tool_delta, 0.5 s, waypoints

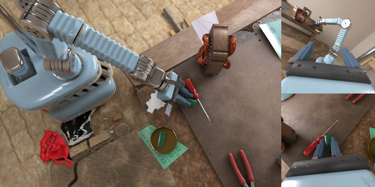R 124 759 255, 70 67 -23, -31 0 -95, 22. L -322 596 871, 33 7 -94, -85 -41 -33, 94. Camera 1465, -6 94 35, 100 6 0

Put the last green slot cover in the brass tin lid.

R509500491500500500499 L500500500
